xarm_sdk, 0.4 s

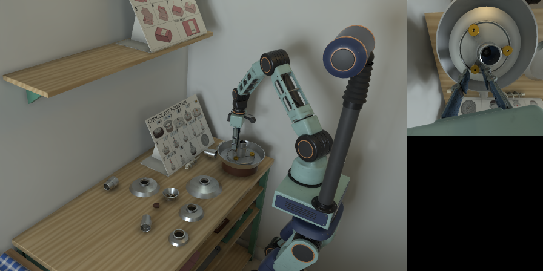R 473 -257 894, 0 -1 -100, -23 97 -1, 34. Base. Camera -223 1291 1897, 43 -75 -50, -85 -53 6
arm.set_servo_cartesian([472.8, -257.5, 893.8, -179.4, -0.2, -166.7])
arm.set_gripper_position(207)
base.move(0.0, 0.0, 0.0)

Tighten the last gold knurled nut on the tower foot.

arm.set_servo_cartesian([479.2, -262.4, 901.3, -179.9, -0.5, -114.7])
base.move(-0.1, -0.1, 0.0)
